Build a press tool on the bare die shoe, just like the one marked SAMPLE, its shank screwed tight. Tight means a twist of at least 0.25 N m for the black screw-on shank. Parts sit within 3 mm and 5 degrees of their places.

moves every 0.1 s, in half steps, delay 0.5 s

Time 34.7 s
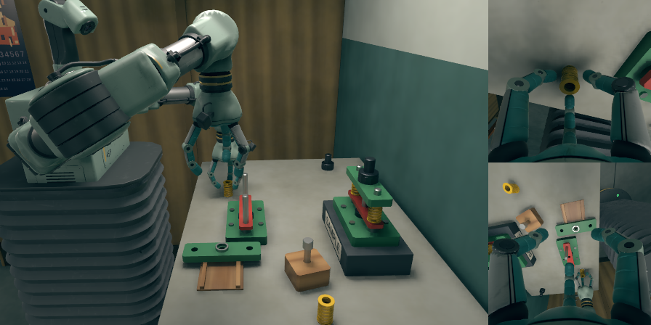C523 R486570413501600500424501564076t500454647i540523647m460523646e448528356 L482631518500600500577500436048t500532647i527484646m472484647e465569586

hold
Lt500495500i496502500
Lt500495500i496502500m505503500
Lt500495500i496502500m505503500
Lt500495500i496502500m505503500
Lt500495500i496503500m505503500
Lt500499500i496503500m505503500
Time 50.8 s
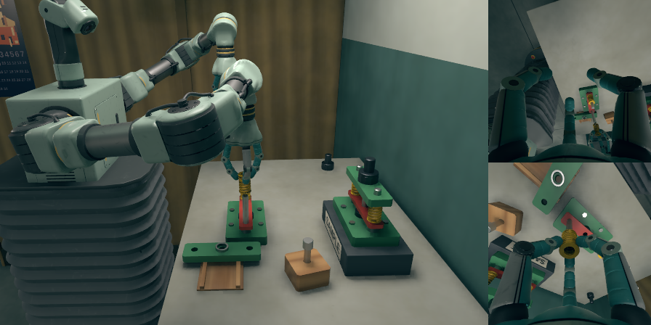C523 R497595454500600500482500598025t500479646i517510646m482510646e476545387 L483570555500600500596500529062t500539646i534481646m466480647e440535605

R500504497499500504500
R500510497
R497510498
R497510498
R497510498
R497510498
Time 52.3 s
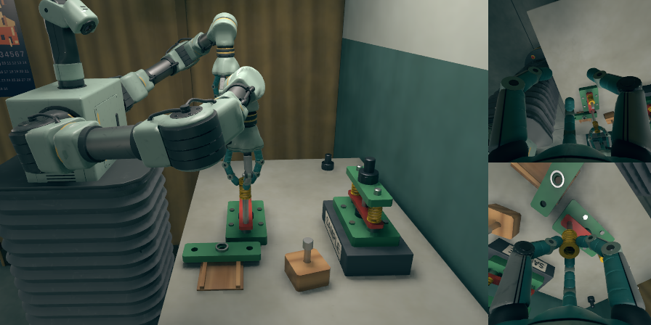C523 R497599453498600499482500598025t500479646i517510646m482510646e477547387 L483570555500600500596500529062t500539646i534481646m466480647e440535605

R498568496
R498562496
R498550496
R498534496
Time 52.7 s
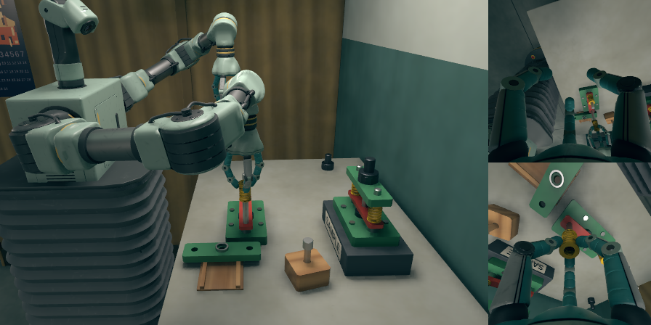C523 R497602454498600499482500598025t500479646i517510646m482510646e477549387 L483570555500600500596500529062t500539646i534481646m466480647e440535605

R497520498
hold
hold
hold
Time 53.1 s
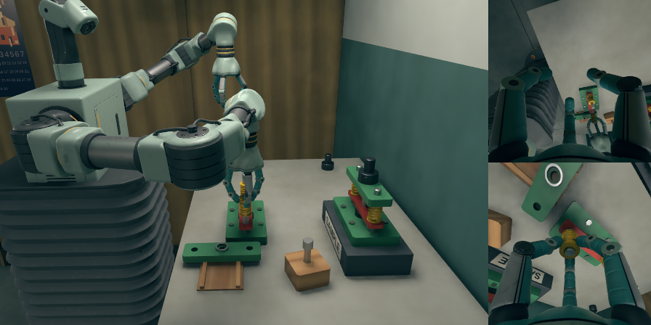C523 R497613454498600499482500598025t500479646i518510646m482511646e477556387 L483570555500600500596500529062t500539646i534481646m466480647e440535605

hold
R500498497t500508497i489494495m509494496
Rt500501500i499500500m501500500
Rt500498500i501501500m499501500
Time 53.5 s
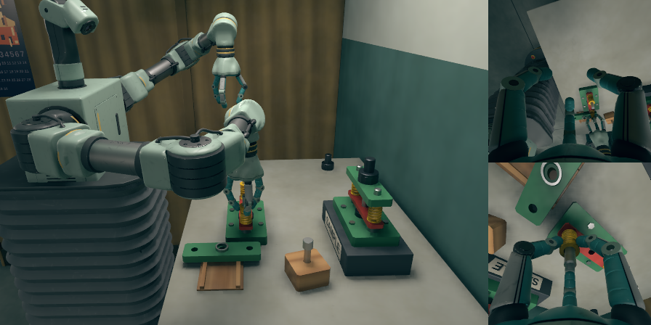C523 R497618453498600499482500598025t500479646i518510646m482511646e477560386 L483570555500600500596500529062t500539646i534481646m466480647e440535604

R497496498t500497500i502501500m498501500
R497488498t500496499i503501499m497501499
R497476498t500492500i508504499m493504500
R498454499t500484500i515508499m486508500
R497436498t500478501i520512500m480511501
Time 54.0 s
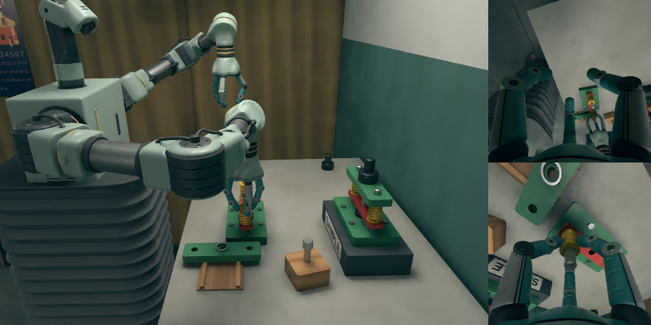C523 R497618453498600499482500598028t500479646i519511647m481512646e477560387 L483570555500600500596500529062t500539646i534481646m466480647e440535604

R495424497t500474500i523513500m477513500
R491422491500502500500t500480500i519511500m481510500
R483436478501506498500
R471452465501508498500i505503500
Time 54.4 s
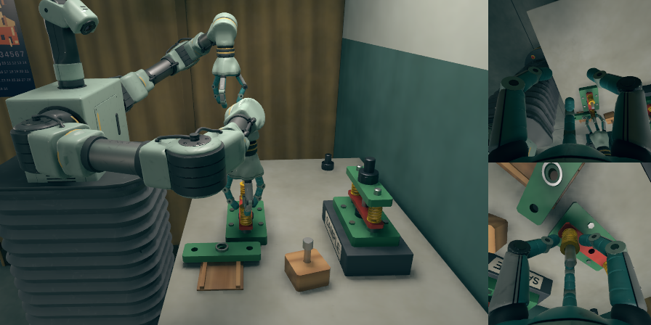C523 R497616453498600499482500598040t500472646i524514646m476514646e477559386 L483570555500600500596500529062t500539646i534481646m466480647e440535604

R458472448501512498500
R451488438501514498500
R450506435501516498500
R454520440500516500500
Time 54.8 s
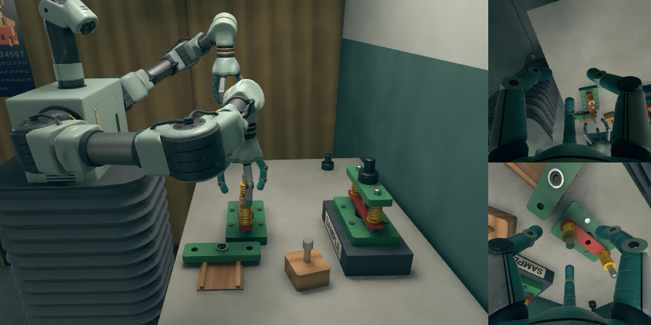C523 R497604453498600499483500598095t500444646i548528647m452528647e477552386 L483570555500600500596500529062t500539646i534481646m466480647e440535605

R462540451500512500500
R467556460500510500500
R473570469500508500500
R479574475500506500500
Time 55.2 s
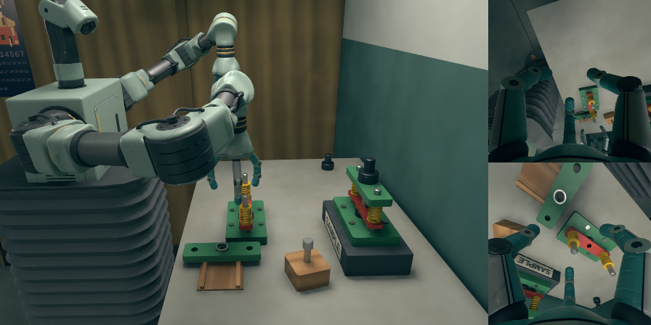C523 R491600445500600500489500599101t500441646i551529647m449529647e473549379 L483570555500600500596500529062t500539646i534481646m466480647e440535605

R482568480499504502500
R488556486
R491538491500502500500
R495522497
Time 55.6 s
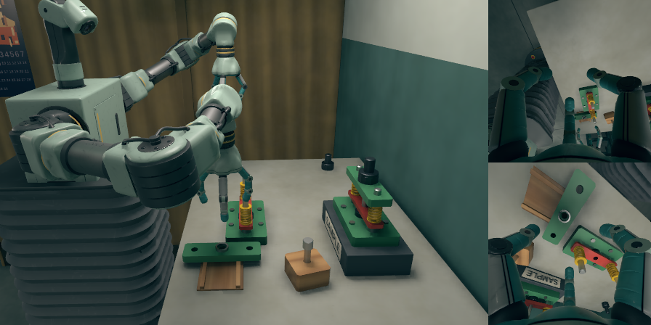C523 R485607437500600500497500600101t500441646i551529647m449529647e468554370 L483570555500600500596500529062t500539646i534481646m466480647e440535605

hold
hold
hold
hold
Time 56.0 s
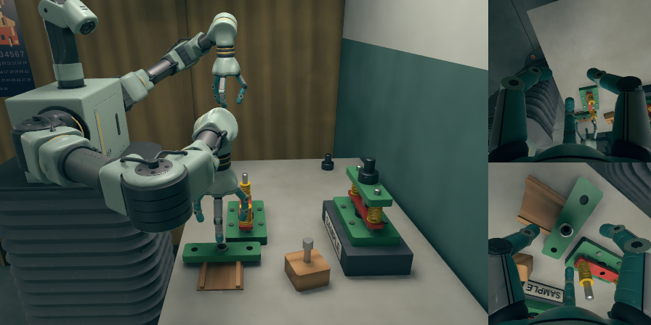C523 R482618434499600500499500600101t500441646i551529647m449529647e465562366 L483570555500600500596500529062t500539646i534481646m466480647e440535604

hold
hold
R497498500
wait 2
R499508502
R499520502
R499538502
R499554502
R500560500
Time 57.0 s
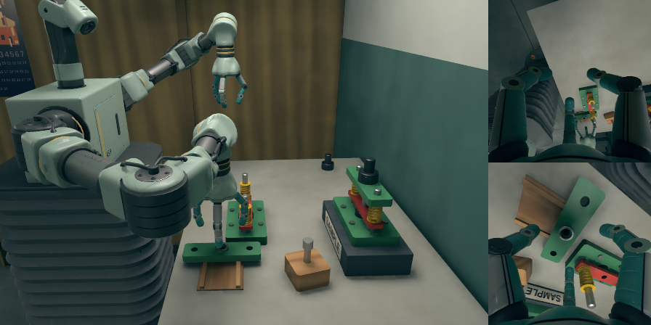C523 R482620434500600500499500600101t500441646i551529647m449529647e465564365 L483570555500600500596500529062t500539646i534481646m466480647e440535604

R500558500
R500544500
R498530499
hold
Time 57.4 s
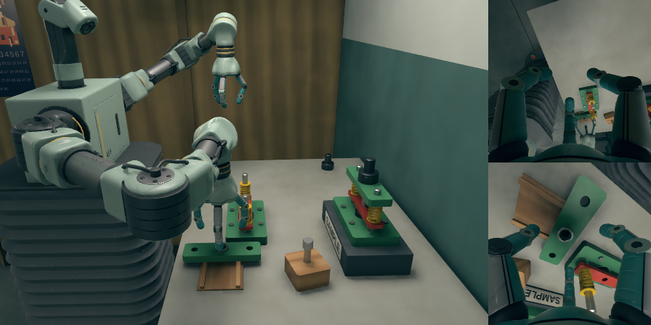C523 R482623434500600500499500600101t500441646i551529647m449529647e465566366 L483570555500600500596500529062t500539646i534481646m466480647e440535604

hold
hold
hold
Rt500508500i496498500m505498500
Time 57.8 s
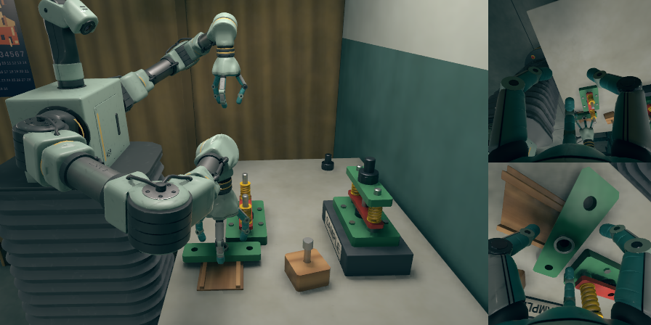C523 R483633434500600500499500600101t500441646i551529647m449529647e465572366 L483570555500600500596500529062t500539646i534481646m466480647e440535604

hold
Rt500506500i496498500
Rt500501500i496498500m504497500
Ri496497500m504497500
Ri496497500m504497500
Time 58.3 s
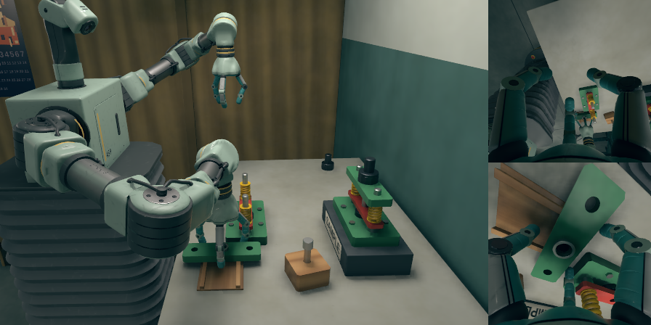C523 R483635434500600500499500600101t500442646i551529647m449529647e465573366 L483570555500600500596500529062t500539646i534481646m466480647e440535604

Rt500505500i496497500m504498500
Ri496498500m504498500
Rt500505500i496498500m504498500
Rt500505500i500501500m504497500
Rt500505500i501500500m504497500
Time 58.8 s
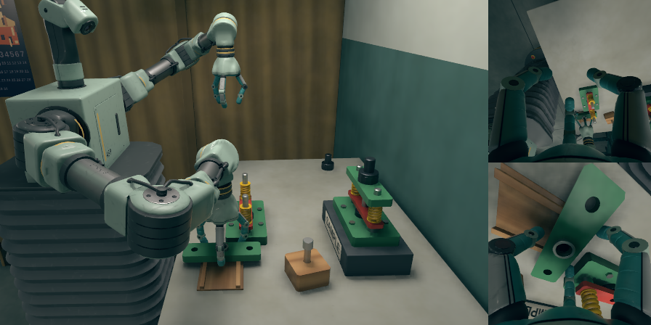C523 R483635434500600500499500600088t500448646i545526647m455526647e465573366 L483570555500600500596500529062t500539646i534481646m466480647e440535604

Rt500505500m504497500
Rt500499500i501500500m504497500
Rt500501500i500499500m500499500
Rt500512498i485491498m514491497
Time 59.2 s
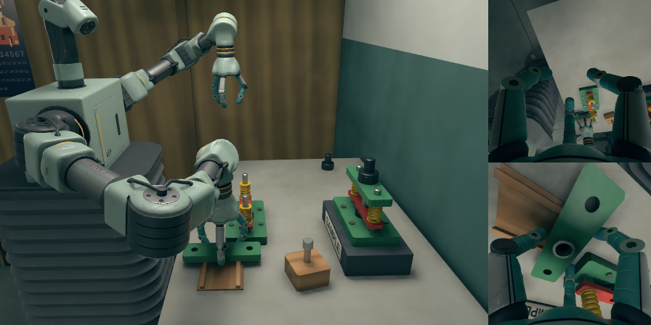C523 R483635434500600500499500600079t500453646i542524647m459524647e465573366 L483570555500600500596500529062t500539646i534481646m466480647e440535604

Rt500524494i471483492m527483491
Rt500532489i463478485m536477483
Rt500532488i474479487m527477486
Rt500538485i482476489m519475488
Rt500536487i490476492m512474491
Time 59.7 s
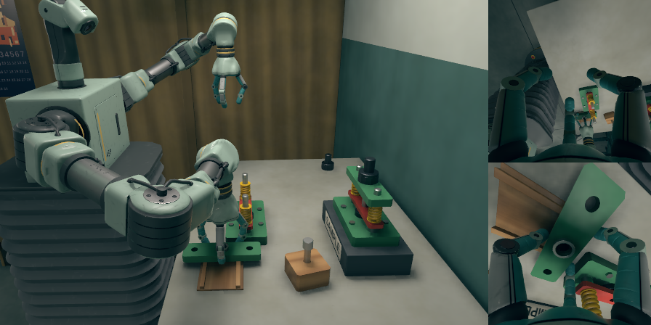C523 R483635434500600500499500600076t500456647i542524647m461524647e465573366 L483570555500600500596500529062t500539646i534481646m466480647e440535604

Ri491475492m510473491
hold
Ri492474492m509472491
R497498498500500500500i493473492m508471491
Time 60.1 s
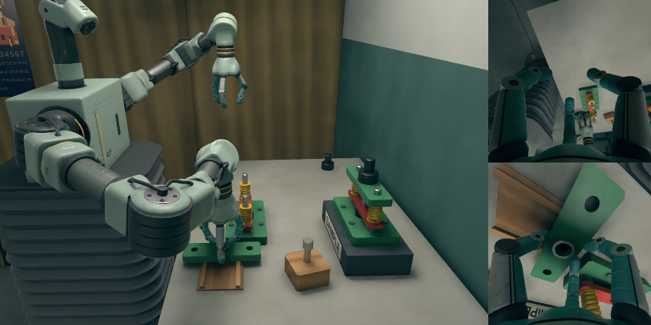C523 R483635434500600500499500600050t500458646i519521642m482521642e465573366 L483570555500600500596500529062t500539646i534481646m466480647e440535604

R497496498i494473493m507471491
R497482498i495473493m506470491
R498464499500498500500i496473493m505470491
R500428503501492498500i497473492m504470491
R502390511501486498500i498474493m503471492e515426510
R502358518498478499500i499474493m502472492e519402518
R504348525498472499500i480483487m521481486e520400524
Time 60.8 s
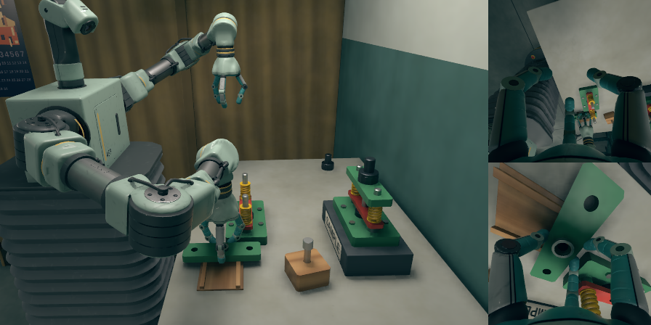C523 R483635435500600500499500600050t500457647i520520643m482520643e465573367 L483570555500600500596500529062t500539646i534481646m466480647e440535605

R506356529498466499500e520406534
R506378533500460500500e518416537
R507410535499456502500i487480489m514478487e518434537
R509440536498454499500i490480491m511477489e518450540
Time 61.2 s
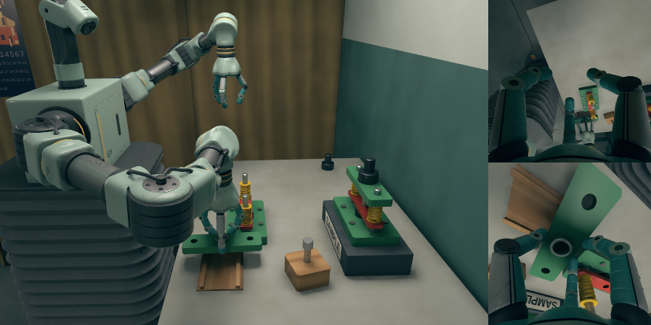C523 R483625435500600500495500600049t500454647i520517644m481517644e466568367 L483570554500600500596500529062t500539646i534481646m466480647e440535604

R509466536498454499500e520470541
R509480539498452499500i491479492m510477490e519478538
R509486539500452500500e520484541
R509490539500452500500i492478492m509476490e518484537
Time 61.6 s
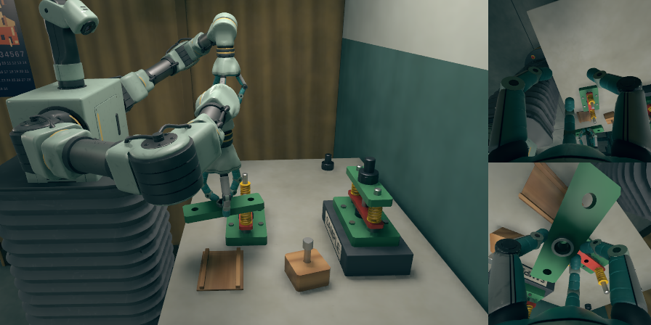C523 R484604440500600500475500597044t500456647i513519641m488520642e469553371 L483570555500600500596500529062t500539646i534481646m466480647e440536604

R509490539498452499500e517480539
R508490537498452499500e517484539
R508490537500452497500e515484540
R508488537500452497500i493478492m508476491e515488540
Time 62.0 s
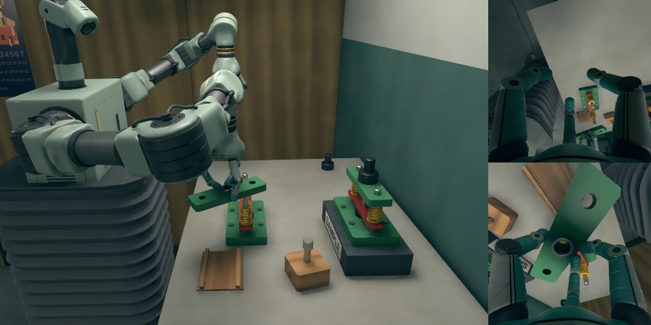C523 R486599446500600500450500587044t500456647i513519642m488519642e471547377 L483570555500600500596500529062t500539646i534481646m466480647e440536604

R509488539500454497500e514484539
R508490537498452499500m507475491e513482541
R509490536498452499500e511482540
R509490536500452497500i494478492m507475490e511486540
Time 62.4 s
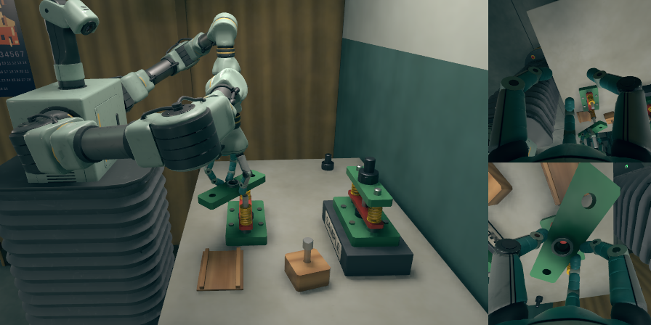C523 R488599452499600500428500570044t500456647i514519642m488519642e474545383 L483570555500600500596500529062t500539646i534481646m466480647e440536604

R511488537501452498500e509484539
R508488537501452498500i495477493m506475491e509488539
R508490537501454498500e510490541
R507494535500456497500e509492539
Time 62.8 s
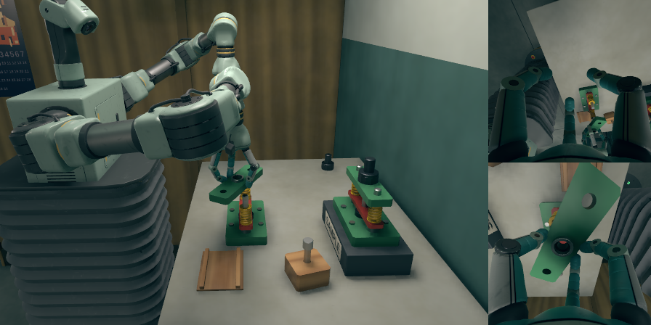C523 R490599459500600500412500548044t500456647i514519642m488519642e477543389 L483570555500600500596500529062t500539646i534481646m466480647e440535605

R506498529500462497500i496477493m505474491e507492532
R505504521500472497500e505498523
R502506511501482498500e504504515
R498504503e503504510 L495496497
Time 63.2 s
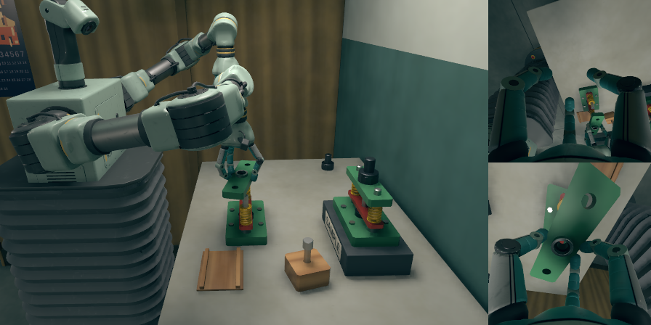C523 R492599465500600500402500522044t500455647i514518642m488519642e478541395 L483570555500600500596500529062t500539646i534481646m466480647e440535605

Rt500539485i497477493m504474491e502504504
hold
R497490498i498477493m503473491
hold
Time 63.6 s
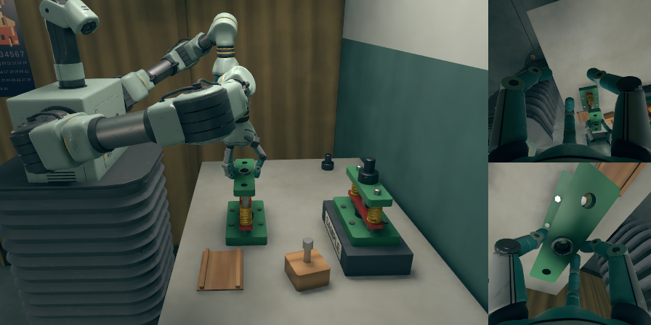C523 R494601470500600500400500501044t500455647i514518642m488519642e480541401 L483570555500600500596500529062t500539646i534481646m466480647e440535605

hold
R498482499498502499500i499477494m502473492
R497476500497502498500
R496476502495502497500
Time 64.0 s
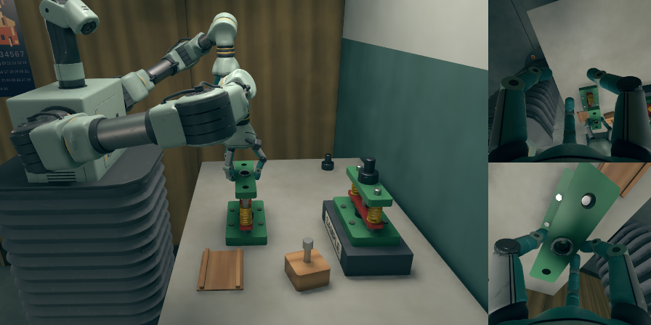C523 R494602471500600500400500499044t500455647i514518642m487518642e480542401 L483570555500600500596500529062t500539646i534481646m466480647e440535605

R494484501493502495500i500477494m501473492
R496492499493502495500
R497498498495502497500i501476494
hold
hold
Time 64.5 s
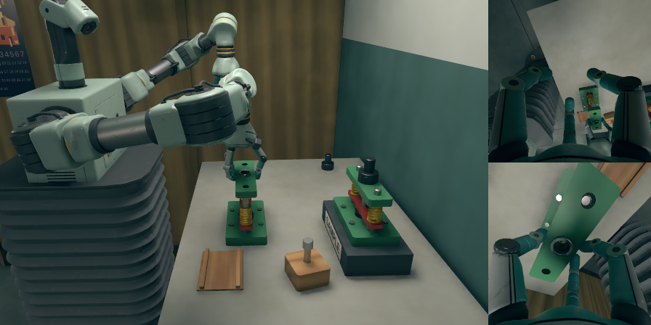C523 R494602471500600500400500499044t500455647i514518642m487518642e480541402 L483570555500600500596500529062t500539646i534481646m466480647e440535605

hold
R496490499
hold
hold
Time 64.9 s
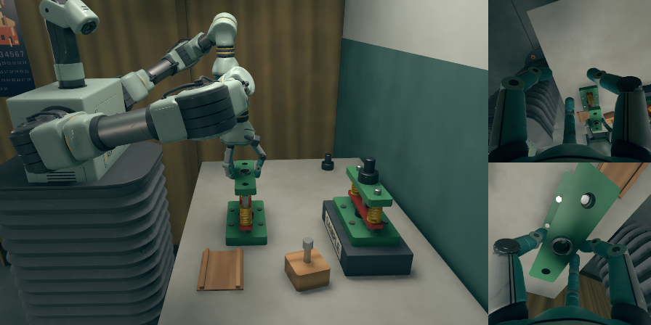C523 R494601471501600496400501500044t500454647i514517642m487518642e480540404 L483570555500600500596500529062t500539646i534481646m466480647e440535605

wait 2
R497492498
R496496499
R494500498500500500500
R494502498
R496504499
R497504498i502476495m500474493
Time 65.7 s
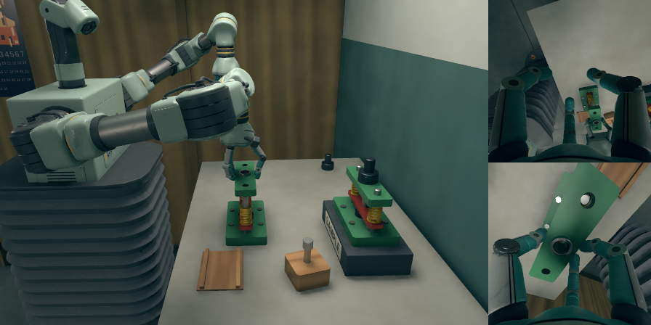C523 R494602471501600496400501501044t500454647i514517642m487517642e481540404 L483570555500600500596500529062t500539646i534481646m466480647e440535605

R497504498
R497504498
R496506499
R496504499
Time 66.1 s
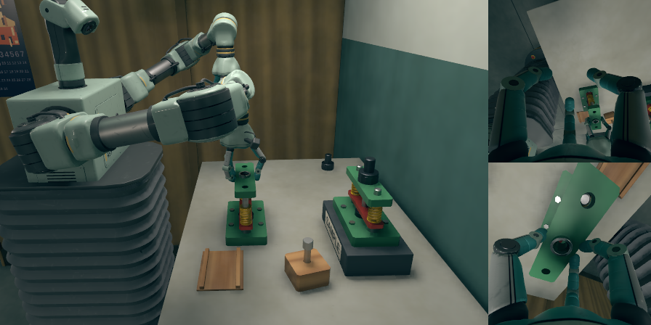C523 R494604471501600496400501500044t500454647i514517642m487517642e481541404 L483570555500600500596500529062t500539646i534481646m466480647e440535605

R496504499
R497504498
R497504498
R497504498
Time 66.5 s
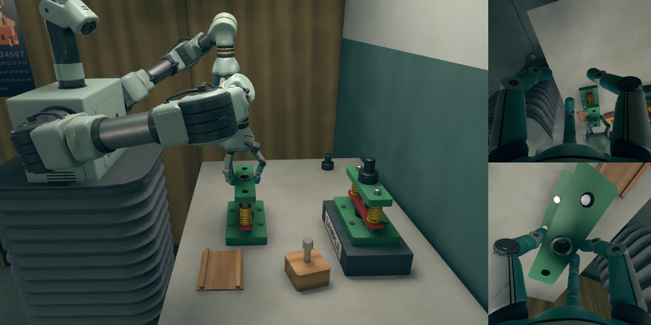C523 R494606471501600496400501501044t500454647i515517643m487517642e481543404 L483570555500600500596500529062t500539646i534481646m466480647e440535605

R496504499
R496504499
R497504498
R497502498
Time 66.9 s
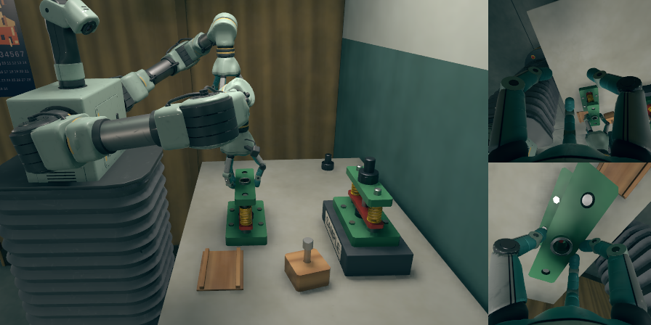C523 R494609471501600496400501501044t500454647i515517643m487517642e481545404 L483570555500600500596500529062t500539646i534481646m466480647e440535605

hold
R496494499
hold
hold
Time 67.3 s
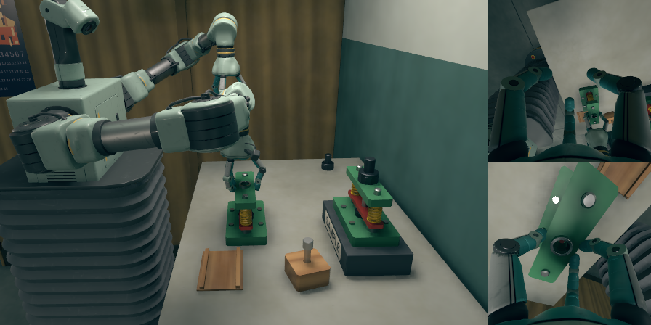C523 R494611471501600496400501501044t500454647i515517643m487517642e482546404 L483570555500600500596500529062t500539646i534481646m466480647e440535605

R497490498
hold
hold
hold
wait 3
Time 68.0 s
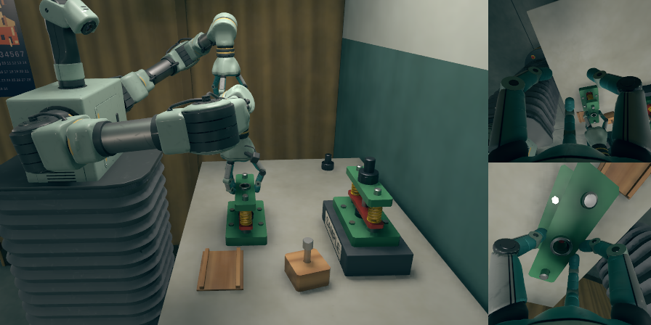C523 R493612471501600496400501501044t500454647i514517642m487517642e482547404 L483570555500600500596500529062t500539646i534481646m466480647e440535605

hold
Rt500538487i501478495m501476494
R497498498500500500500t500520496i500489498m503492497
R498500499t500499500i501500500m499500500
Rt500498500i502501500m498501500
Rt500498500i503501500m497501500
Rt500497500i504501501m496501501
R498498499t500493500i516505503m484506503
R497486498t500485499i532514503m466512503
R498468496t500484499i534512502m465511502
R504446488503500500500t500491499i522507501m477507501
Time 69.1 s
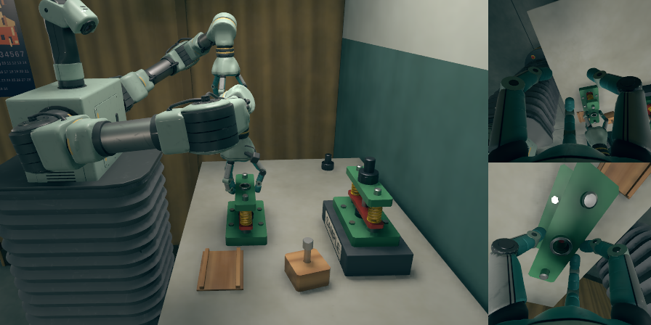C523 R493612471500600496400500501048t500451647i515518642m486519642e482547404 L483570555500600500596500529062t500539646i534481646m466480647e440535605

R511432474504500501500t500499500m490502500
R529436449507500500500t500505500
R545452426507500500500t500506500
R559472407
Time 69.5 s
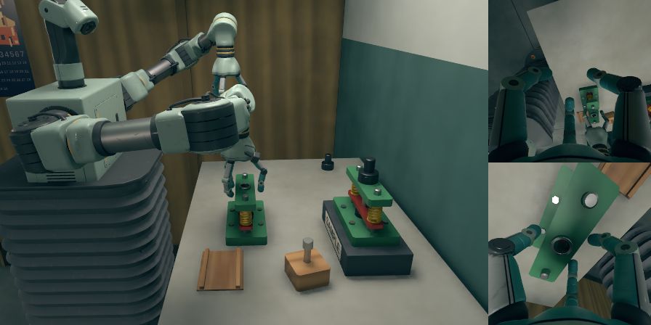C523 R494612471500600495400501501084t500440647i536527646m464526646e482547405 L483570555500600500596500529062t500539646i534481646m466480647e440535604

R564486396502498501500
R568494391
R568500391
R569502392
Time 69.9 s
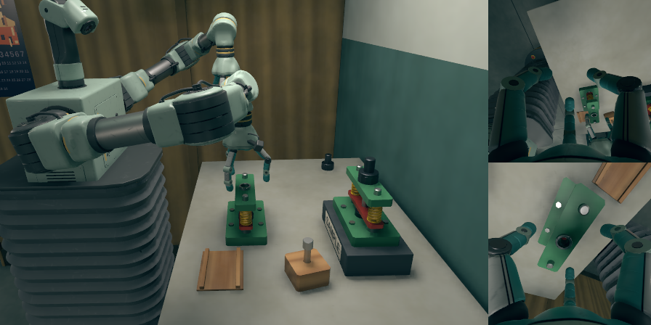C523 R497602467501600498400501501106t500437647i552530647m449530646e480541401 L483570555500600500596500529062t500539646i534481646m466480647e440535604

R570504391
R570504391
R569506389501498498500
R567506393
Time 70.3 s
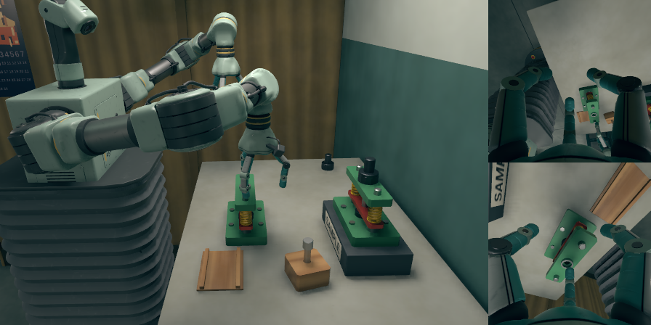C523 R507600450500600500400500500104t500440646i552530647m448530646e476540389 L483570555500600500596500529062t500539646i534481646m466480647e440535604

R562506399
R549510417
R536512439
R520514465
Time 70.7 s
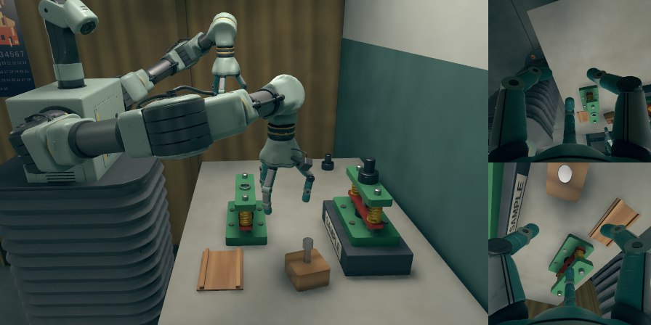C523 R519601433499600500400499500104t500440646i552530647m448530646e472540381 L483570555500600500596500529062t500539646i534481646m466480647e440535605

R510510483
R502506494
hold
hold
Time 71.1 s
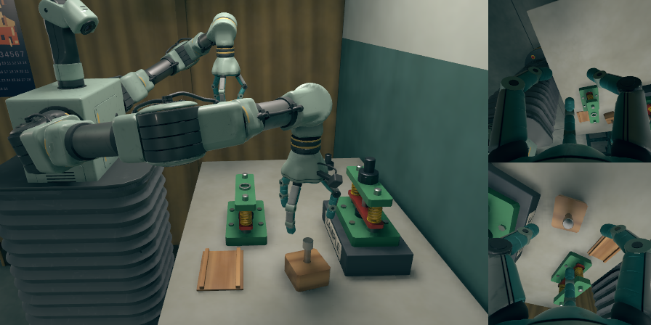C523 R530603417500600500400500499104t500440646i552530647m448530646e471541377 L483570555500600500596500529062t500539646i534481646m466480647e440535605

hold
R497506500t500503500i497497500m504497500
R497516500t500511500i490493500m511493500
R498530503i490494500m511493500
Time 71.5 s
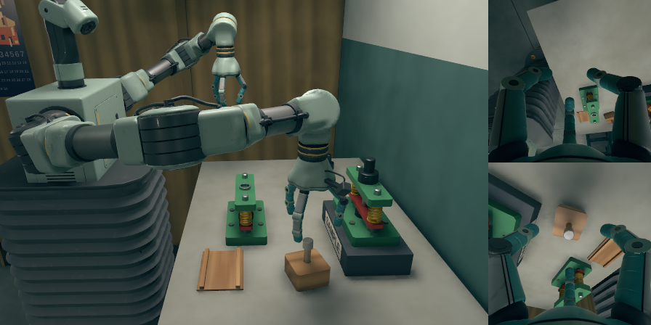C523 R532605414500600500400500499104t500440646i552530647m448530646e471543377 L483570555500600500596500529062t500539646i534481646m466480647e440535605

R499542502t500508500i490494500m511494500
R499546502t500505500i489494500m511494500
R499546502t500504500i490494500m510494500
R497534500t500511500i490494500m510494500
R497522500t500512500i489494500m510494500
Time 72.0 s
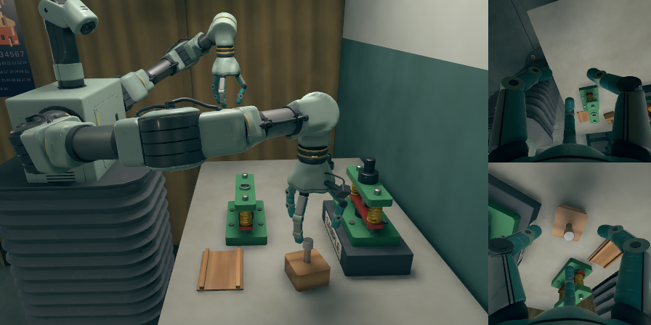C523 R532606414500600500400500499090t500447647i546526647m455526646e471544377 L483570555500600500596500529062t500539646i534481646m466480647e440535605

R496508499498500499500t500512500i494497500m504498500
R496502499t500511500i495498500m504498500
Rt500505500i497498500
R498498499i499499500m500500501
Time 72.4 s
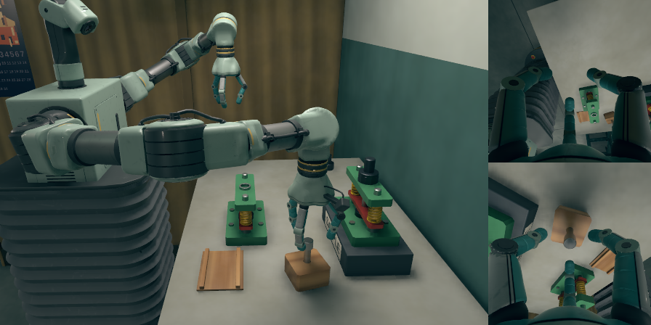C523 R532614414500600500400500499067t500454646i534520647m467519646e472548377 L483570555500600500596500529062t500539646i534481646m466480647e440535605

Rt500504499i494496498m506497498
Rt500502500i499500500m501499500
Rt500504499i495497498m505497498
Rt500504501i497498501m503498501
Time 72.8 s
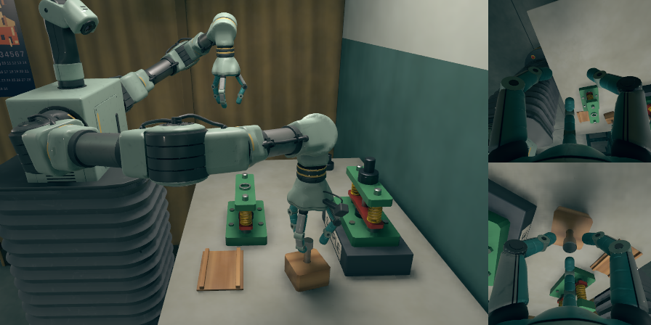C523 R532616414500600499400500499045t500469647i526515647m474515646e472550377 L483570555500600500596500529062t500539646i534481646m466480647e440535605

hold
Rt500504500i498499501m502499501
Rt500505500i496498500m504498500
Rt500506500i496498500m504497500
Rt500505500i496498500m504498500
